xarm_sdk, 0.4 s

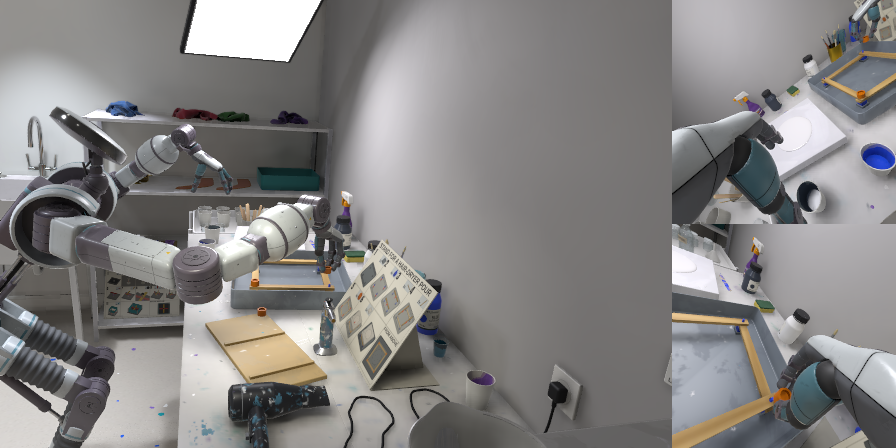R 909 -185 935, -1 0 -100, 83 56 -1, 19, tips 21 38 153, 30 77 155, 6 77 154. L 564 464 1046, 0 1 -100, -99 17 0, 119, tips 21 14 152, 30 -130 154, 6 -130 154. Base. Camera 422 -1787 1560, 29 92 -27, 96 -28 8
right.set_servo_cartesian([909.5, -184.7, 935.4, -179.6, -0.1, 124.2])
right.set_gripper_position(133)
right.move_thumb(21.4, 37.8, 153.2)
right.move_index(30.0, 76.8, 154.7)
right.move_middle(5.8, 76.9, 154.1)
left.set_servo_cartesian([564.0, 463.5, 1046.2, -180.0, 0.4, -99.7])
left.set_gripper_position(850)
left.move_thumb(21.4, 13.5, 151.9)
left.move_index(29.9, -129.6, 153.6)
left.move_middle(5.8, -130.1, 154.5)
base.move(0.0, 0.0, 0.0)

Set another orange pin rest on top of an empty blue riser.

right.set_servo_cartesian([924.9, -176.7, 919.6, -180.1, 0.4, 124.1])
right.set_gripper_position(30)
right.move_thumb(22.4, 52.6, 149.2)
right.move_index(29.1, 67.1, 151.9)
right.move_middle(6.1, 72.0, 152.2)
left.set_servo_cartesian([563.7, 463.4, 1046.5, -179.9, 0.3, -99.7])
base.move(0.0, 0.1, 0.0)
